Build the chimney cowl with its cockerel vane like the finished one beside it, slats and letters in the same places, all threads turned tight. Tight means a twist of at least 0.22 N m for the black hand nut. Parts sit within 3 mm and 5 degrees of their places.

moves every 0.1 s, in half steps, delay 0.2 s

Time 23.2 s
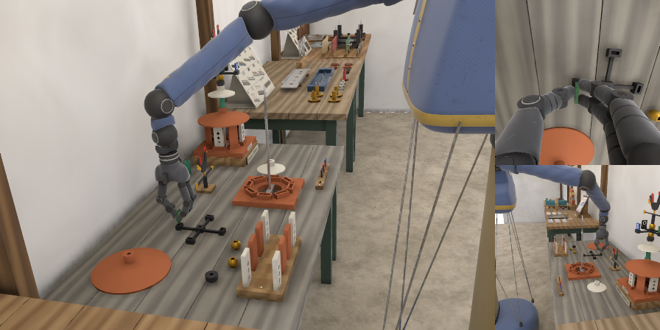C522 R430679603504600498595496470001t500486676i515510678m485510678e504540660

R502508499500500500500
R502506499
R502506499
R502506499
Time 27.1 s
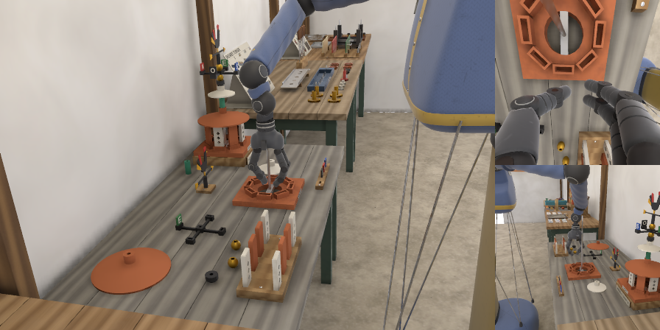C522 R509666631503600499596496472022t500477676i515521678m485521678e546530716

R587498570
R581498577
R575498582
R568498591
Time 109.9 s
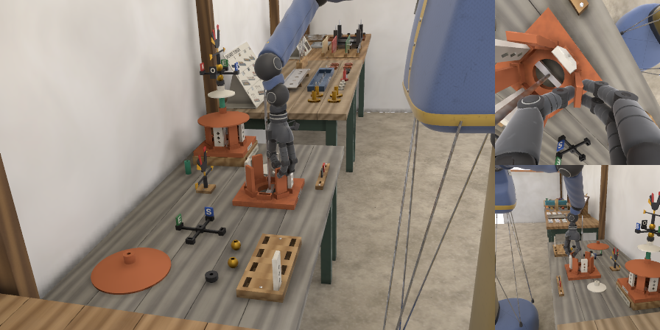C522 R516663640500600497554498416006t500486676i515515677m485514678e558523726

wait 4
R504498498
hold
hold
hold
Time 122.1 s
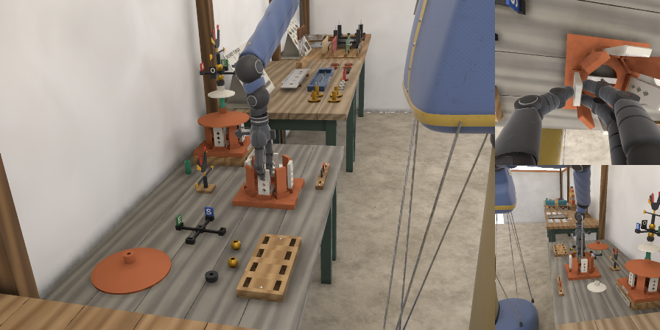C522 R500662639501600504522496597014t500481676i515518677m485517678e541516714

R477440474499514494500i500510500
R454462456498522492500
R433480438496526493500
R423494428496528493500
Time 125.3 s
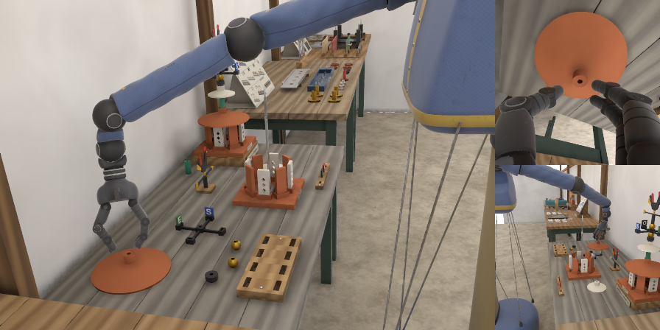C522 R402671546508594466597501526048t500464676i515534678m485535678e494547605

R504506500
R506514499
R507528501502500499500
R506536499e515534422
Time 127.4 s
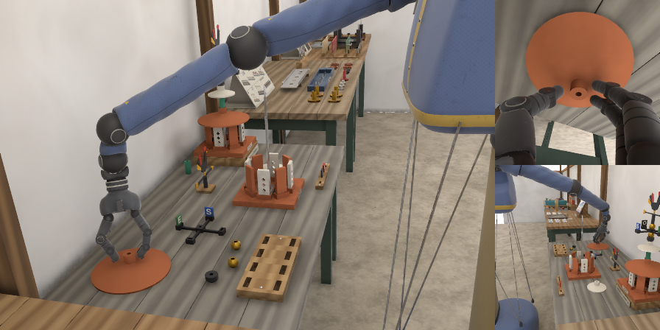C522 R402679547508594467597501526047t500464676i515534678m485534678e495551597

Rt500504500i500496500m500495500
Rt500504501i500496501m500495500
Rt500504501i500496501m500495500
Rt500504500i500496500m500495500
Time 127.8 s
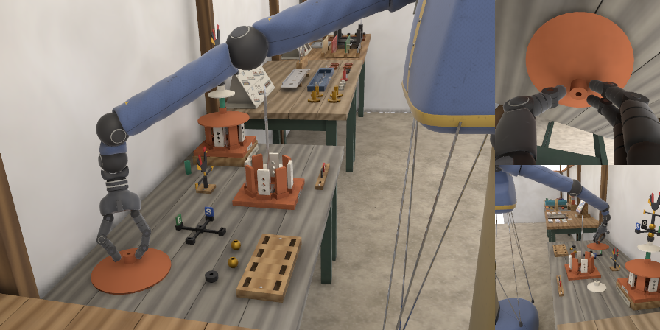C522 R402679547508594467597501526037t500469676i515529678m485528678e495551597

Rt500506500i500494500m500495500
Rt500506500i500494500m500495500
Rt500505500i500495500m500500499
Rt500504499i500497499m500497499
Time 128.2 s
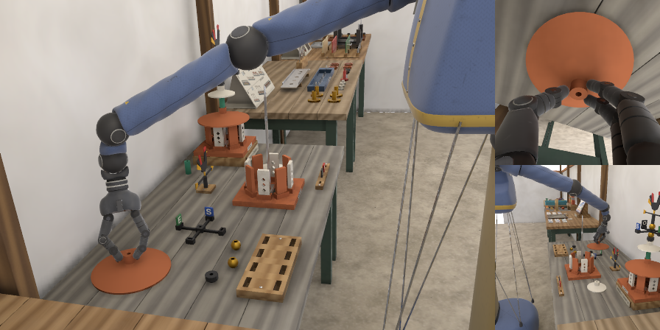C522 R402679547509594467597500526026t500475677i515524678m485523678e496551597

Rt500514494i500490496m500488496
Rt500523489i500482493m500480493
Rt500527488i500479492m500478492
Rt500526488
hold
Ri500480492
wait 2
R507484501500500500500
R508468502
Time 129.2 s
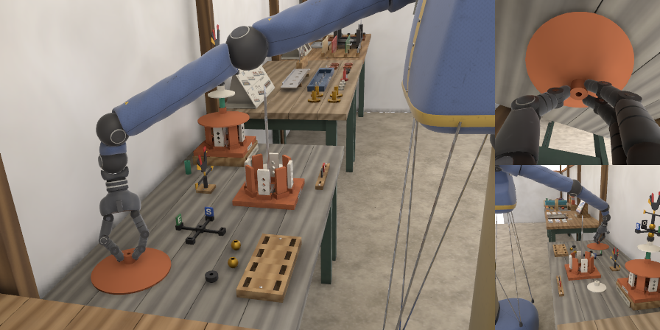C522 R402680547509594467597500526020t500478676i515521678m485520678e496551597

R517446511
R527426522e489464599
R536412538
R544410545
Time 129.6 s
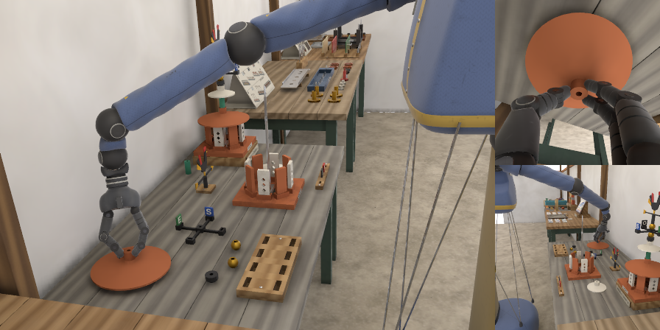C522 R403675547508594467597500526019t500478676i515520678m485520678e494548606

R550412553
R557414556
R559414559
R558416562
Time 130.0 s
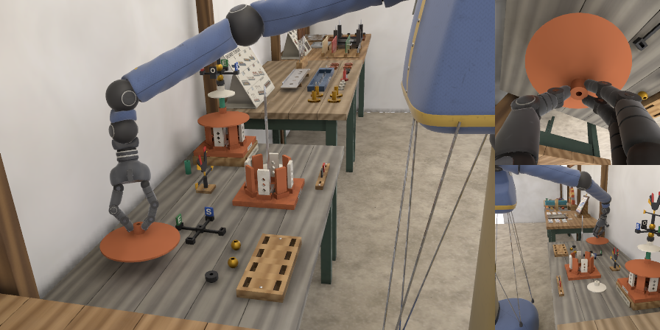C522 R411659556507594467597502526019t500478676i515521678m485519678e495539636

R560418561
R560416561
R560416561
R560418561
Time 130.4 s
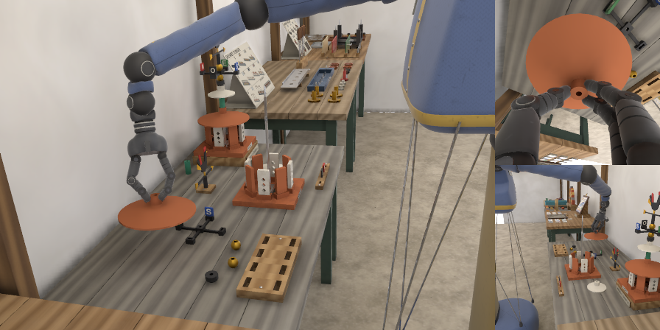C522 R423643569507594467597502526019t500478676i515521678m485519678e502530660

R560416561
R561416563
R561416563
R561416563
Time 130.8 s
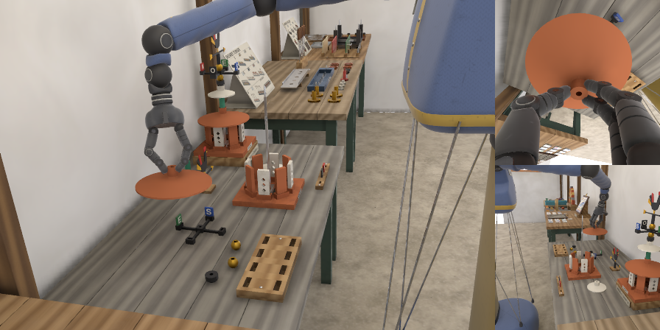C522 R436627583507594467597502526019t500478676i515521678m485519678e511522680

R560418561e551446566
R560418561
R561416563
R561418563
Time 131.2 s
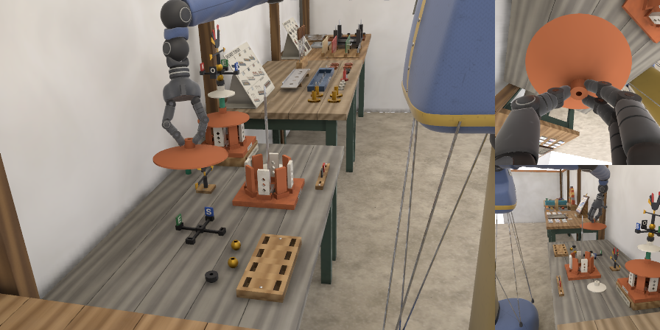C522 R448612597507594467597502526019t500478676i515521678m485519678e522513696

R561418563e561422556
R561420565e563422550
R561416565e567444550
R563424564e573464552
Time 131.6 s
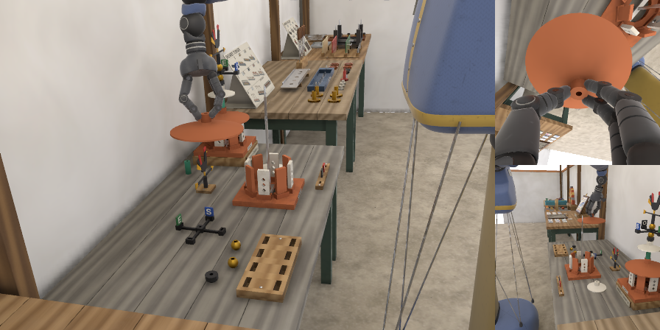C522 R461597610507594467597502526019t500478676i515521678m485519678e535502710

R562424567e576468550
R565426567e577474547
R567432571e582478547
R571442574e589484548
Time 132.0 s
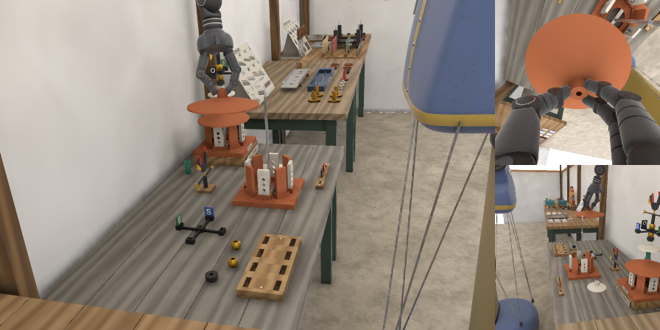C522 R474582624507594467597502526019t500478676i515521678m485519678e551492721

R574456576e591488544
R576470575e596476540
R574482576e596478535
R571498574e593478530
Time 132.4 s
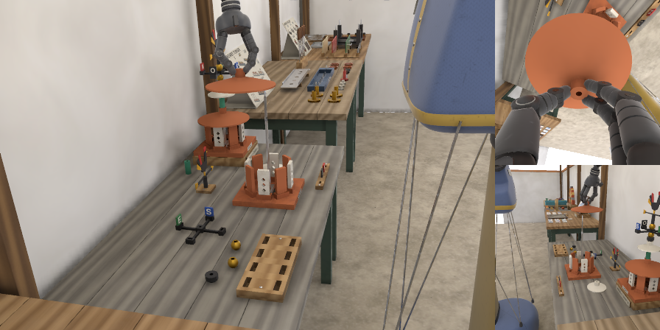C522 R488572640507594467597502526019t500478676i515521678m485519678e570489732

R564512566e585476523
R543518543e557476513
R522518520e527482504
R507506505e506490499
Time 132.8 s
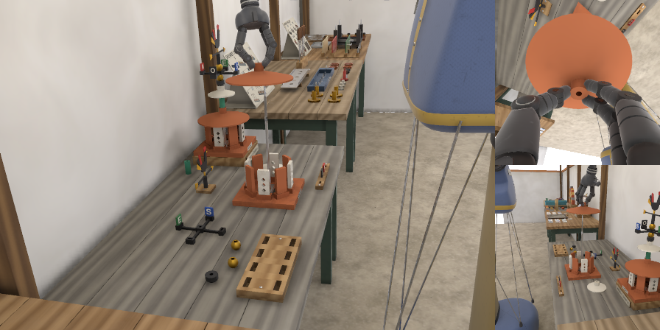C522 R503573656507594467597502526019t500478676i515521678m485519678e590484738

Re502496499
R501490497500500500500
hold
hold
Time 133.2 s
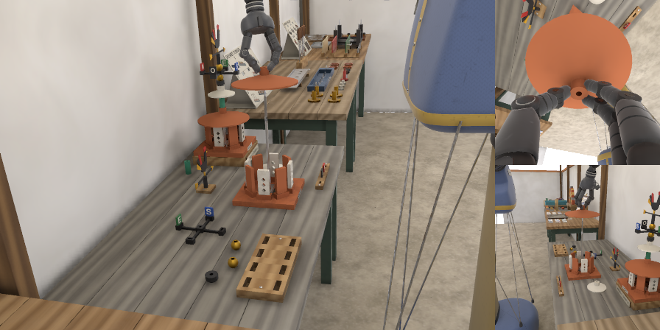C522 R506577659508594467597501526019t500478676i515521678m485519678e593481739

R500492496504500500500
R497496495508500498500
R496498493508500498500
R499500494506500499500
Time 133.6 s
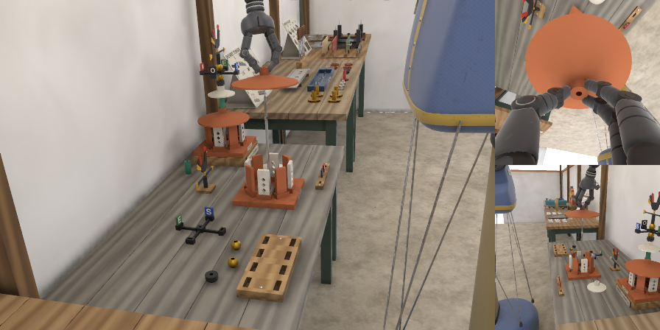C522 R506577659508594468597501526019t500478676i515521678m485519678e593481739

R503500496
R504500498502500499500
R502500499
R501500497
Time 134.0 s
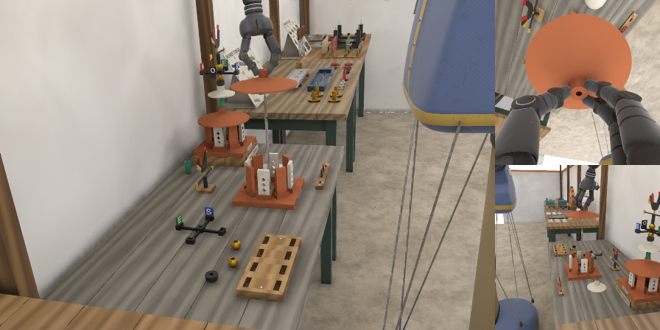C522 R505579658509596472596499526019t500478676i515520678m485519678e589480737

R501498497
R502496499
hold
hold
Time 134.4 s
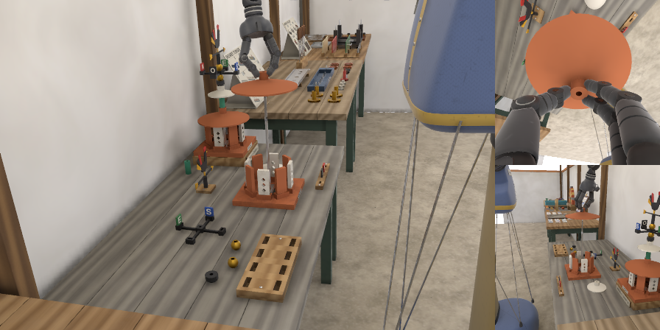C522 R505580658509596472597498526019t500478676i515520678m485519678e588480737

R503490496
hold
hold
hold
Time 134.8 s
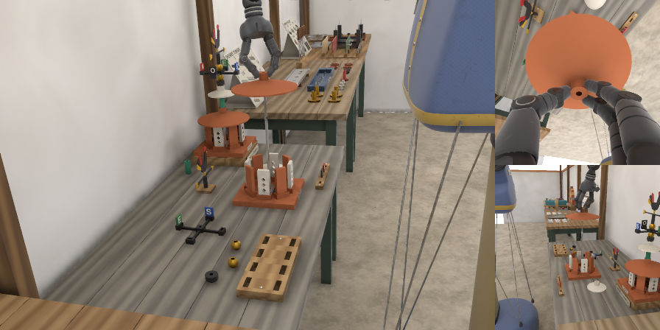C522 R505581658509596472597498526019t500478676i515521678m485519678e589481737

R499490498
R495490496
hold
hold
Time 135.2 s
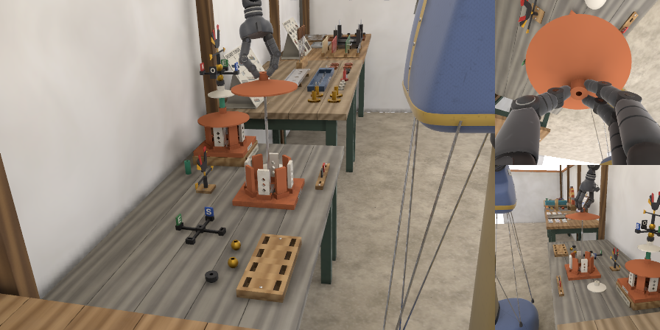C522 R505581658509596472597498526019t500478676i515521678m485519678e588481737

hold
R501500497
R501512497
R501520497e498510501
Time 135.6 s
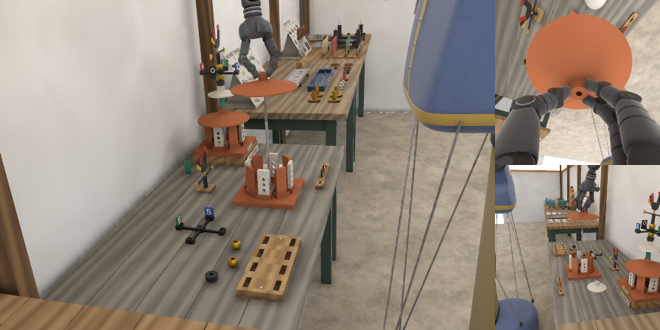C522 R504581658510596472597498526019t500478676i515521678m485519678e588480737

R501522497e498510501
R501524497e498510501
R501526497e499514503
R501534497e496522502
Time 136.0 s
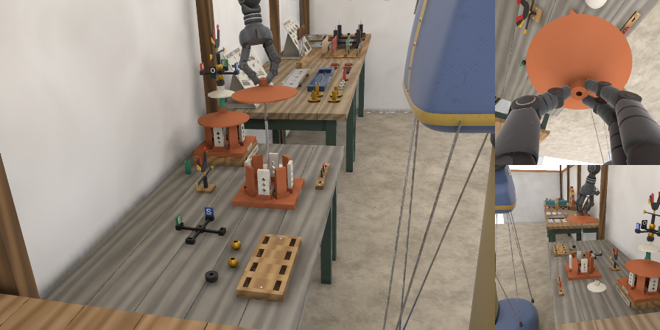C522 R504587658510596472596498526019t500478676i515521678m485519678e587482737

R501544497e497526504
R501554497e494524501
R500558496498500501500e491526500
R500562496e492530502
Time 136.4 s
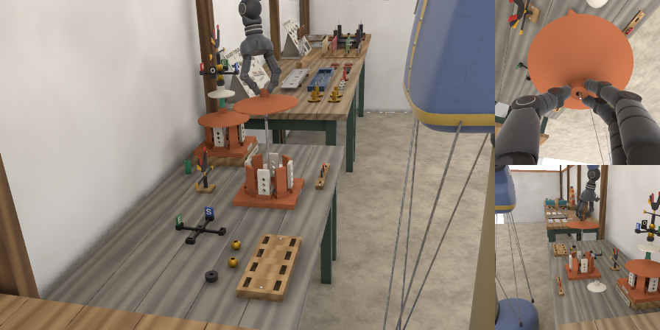C522 R504596658510596472596497526019t500479676i515521678m485519678e585485737

R501560497t500524489i500478491e495530503
R501562497e491528500
R501562497e487530498
R501560497e491528500
